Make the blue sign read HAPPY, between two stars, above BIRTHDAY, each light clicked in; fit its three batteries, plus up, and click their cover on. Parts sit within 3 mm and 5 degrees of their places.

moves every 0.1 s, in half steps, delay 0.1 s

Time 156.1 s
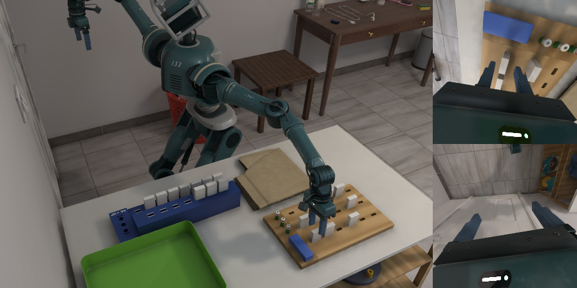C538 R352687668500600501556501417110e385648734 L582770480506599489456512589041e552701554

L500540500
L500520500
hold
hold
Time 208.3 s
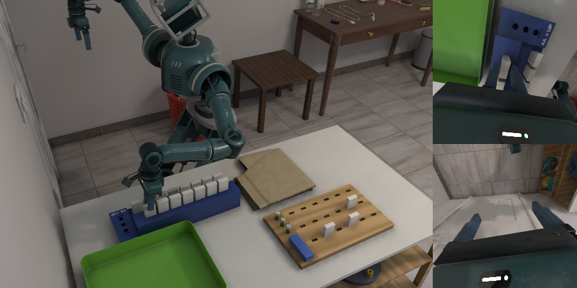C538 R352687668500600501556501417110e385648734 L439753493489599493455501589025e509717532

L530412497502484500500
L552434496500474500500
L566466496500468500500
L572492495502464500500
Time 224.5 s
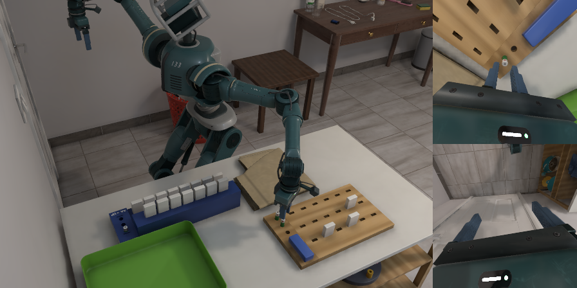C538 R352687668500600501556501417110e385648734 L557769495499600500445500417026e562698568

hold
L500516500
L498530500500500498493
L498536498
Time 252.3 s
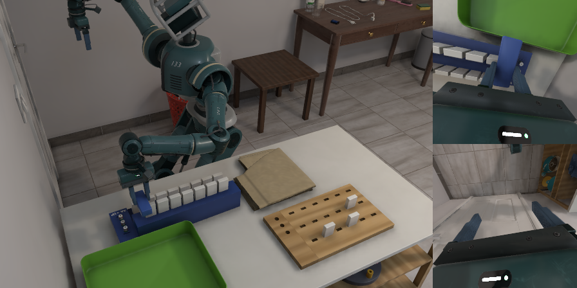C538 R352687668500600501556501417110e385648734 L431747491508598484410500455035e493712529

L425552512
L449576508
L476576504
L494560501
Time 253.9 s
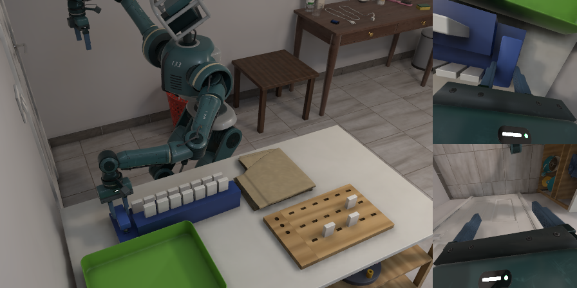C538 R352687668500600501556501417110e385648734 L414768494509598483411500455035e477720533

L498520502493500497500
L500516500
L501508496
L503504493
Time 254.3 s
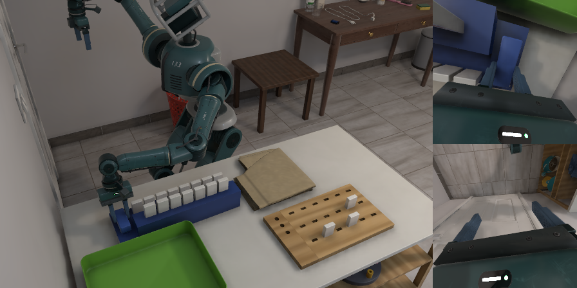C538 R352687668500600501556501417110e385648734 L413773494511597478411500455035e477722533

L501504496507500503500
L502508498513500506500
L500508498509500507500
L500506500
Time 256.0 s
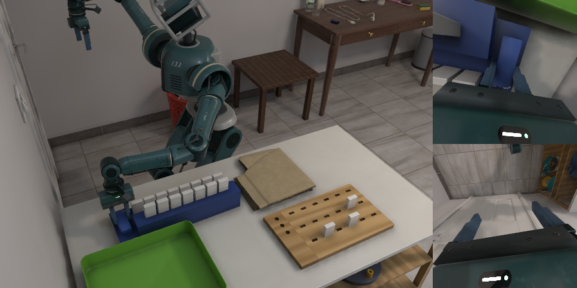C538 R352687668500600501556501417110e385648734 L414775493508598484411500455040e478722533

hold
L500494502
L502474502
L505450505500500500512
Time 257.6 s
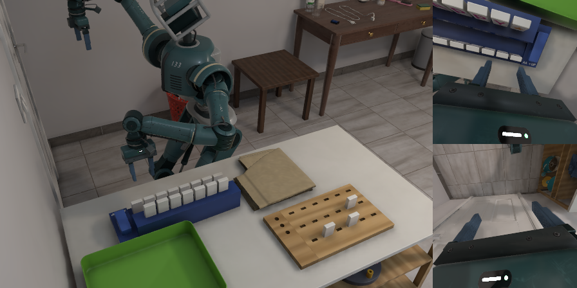C538 R352687668500600501556501417110e385648734 L433743516508599485411500455055e501707529

hold
hold
hold
hold
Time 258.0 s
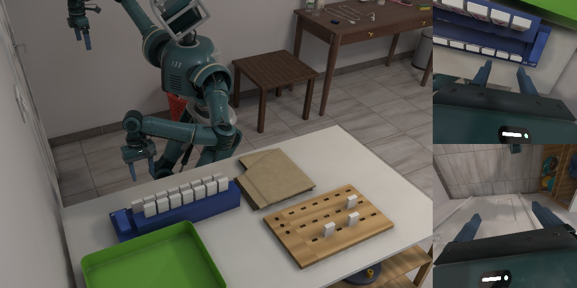C538 R352687668500600501556501417110e385648734 L433743516508599485411500455055e501707529

hold
hold
hold
hold
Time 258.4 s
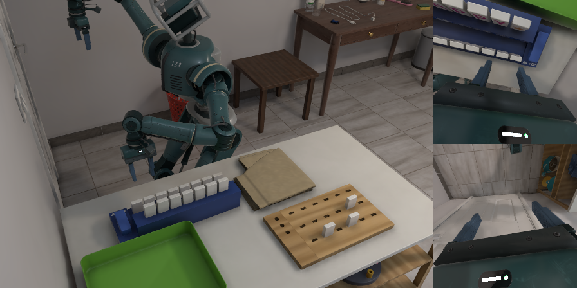C538 R352687668500600501556501417110e385648734 L433743516508599485411500455055e501707529

done
